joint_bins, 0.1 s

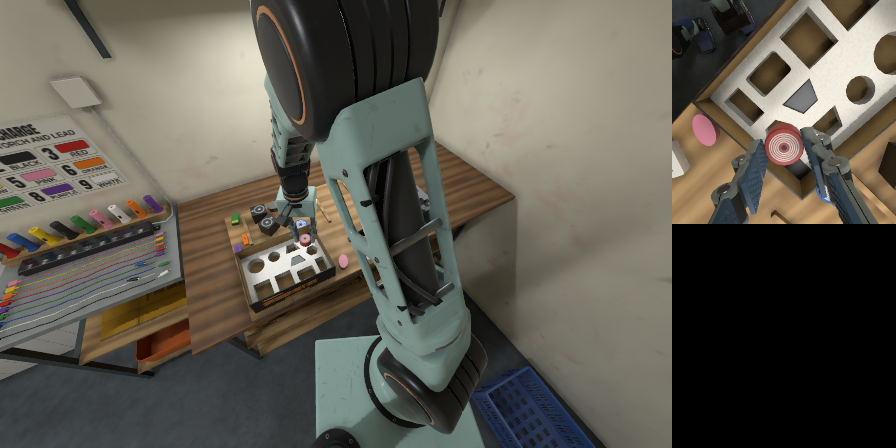R joints -41 26 -15 115 10 41 26, 412 199 153, 0 0 -100, 12 99 0, 38. Torso joints 393. Base. Camera -4 129 723, 62 -4 -78, -7 -100 0

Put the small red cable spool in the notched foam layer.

123 133 132 118 124 133 128 57 128 128 128 128
